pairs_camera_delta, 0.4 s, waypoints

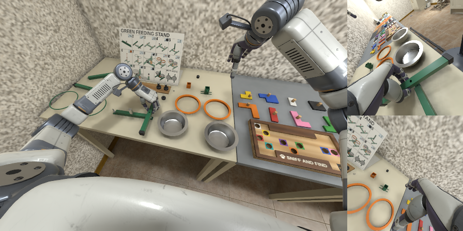R 237 -199 490, 0 60 80, 22 -78 58, 96, tips 15 -12 123, 21 106 124, 4 106 125, -13 107 122, -28 104 102. L -121 -29 639, -1 65 76, -98 -16 13, 14, tips 14 -32 124, 23 -62 125, 5 -61 125, -10 -43 56, -22 -41 51. Base. Head 12 53. Camera 1393, 0 -59 -80

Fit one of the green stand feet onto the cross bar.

R: position x=+0 y=+0 z=+0 | L: position x=+0 y=+3 z=+3 rotation rx=+0.0 ry=+0.0 rz=+0.1 grip=-14 thumb thumb_x=+1 thumb_y=-24 thumb_z=-9 index index_x=-2 index_y=+11 index_z=-4 middle middle_x=+0 middle_y=+13 middle_z=-6 ring ring_x=+0 ring_y=+0 ring_z=-1 little little_x=+1 little_y=+1 little_z=+1
